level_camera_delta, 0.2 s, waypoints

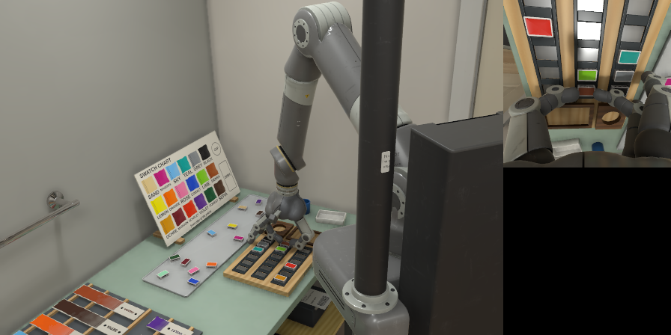R 50 816 1241, -5 100 4, -86 -6 51, 22, tips 0 -25 157, 30 101 173, 0 21 159, -30 101 174. Base. Camera 843, -3 41 91, 100 6 0

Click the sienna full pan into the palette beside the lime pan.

R500505500499500499485t500502499m500495499
